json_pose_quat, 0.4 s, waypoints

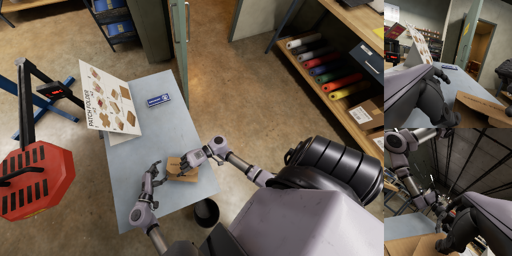R 270 -53 105, 21 73 -65, 18 62 76, 44, tips 15 7 124, 24 87 125, 5 44 74, -11 40 66, -27 38 59. L 357 18 63, -2 -81 -59, -94 22 -27, 46, tips 16 -6 124, 24 -90 126, 5 -44 75, -11 -40 66, -27 -37 59. Base. Camera 199 -40 839, 25 -26 -93, -72 -69 0
{"right": {"position": [0.270, -0.053, 0.105], "rotation": [0.057, 0.124, 0.899, 0.416], "gripper": 0.044, "thumb": [0.015, 0.007, 0.124], "index": [0.024, 0.087, 0.125], "middle": [0.005, 0.044, 0.074], "ring": [-0.011, 0.040, 0.066], "little": [-0.027, 0.038, 0.059]}, "left": {"position": [0.357, 0.018, 0.063], "rotation": [0.268, 0.505, -0.734, 0.367], "gripper": 0.046, "thumb": [0.016, -0.006, 0.124], "index": [0.024, -0.090, 0.126], "middle": [0.005, -0.044, 0.075], "ring": [-0.011, -0.040, 0.066], "little": [-0.027, -0.037, 0.059]}, "base": [0.000, 0.000, 0.000]}

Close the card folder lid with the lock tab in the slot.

{"right": {"position": [0.268, -0.051, 0.096], "rotation": [0.055, 0.126, 0.898, 0.418], "gripper": 0.045, "thumb": [0.017, 0.006, 0.124], "middle": [0.005, 0.044, 0.075]}, "left": {"position": [0.355, 0.017, 0.059], "rotation": [0.261, 0.503, -0.737, 0.369], "gripper": 0.048, "thumb": [0.009, -0.004, 0.123], "index": [0.025, -0.089, 0.126], "middle": [0.005, -0.043, 0.075], "ring": [-0.011, -0.041, 0.066]}}
